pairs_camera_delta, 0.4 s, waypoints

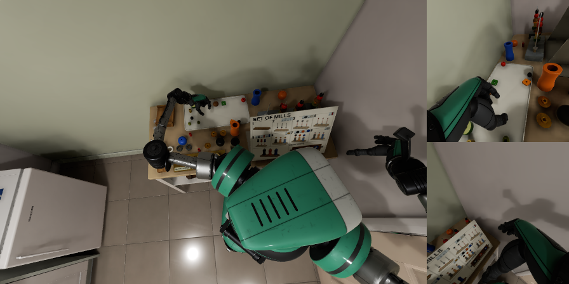R 488 12 628, -25 -10 96, 91 -37 19, 96, tips 15 -12 123, 21 106 124, 4 106 125, -13 107 122, -28 104 102. L -43 -182 1118, 33 59 74, -68 69 -24, 24, tips 16 -19 125, 15 -74 126, 7 -44 74, -10 -41 66, -21 -39 59. Base. Camera 1070, -9 -36 -93

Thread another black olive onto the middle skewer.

R: position x=+0 y=+0 z=+0 thumb thumb_x=+0 thumb_y=+0 thumb_z=+0 | L: position x=-95 y=+22 z=+51 rotation rx=-2.1 ry=+3.9 rz=-4.0 grip=-1 thumb thumb_x=+0 thumb_y=+1 thumb_z=+0 index index_x=+0 index_y=+0 index_z=+0 middle middle_x=+0 middle_y=+0 middle_z=+0 ring ring_x=+0 ring_y=+0 ring_z=+0 little little_x=+0 little_y=+0 little_z=+0 | base forward=+0 left=+0 turn_left=+0.0
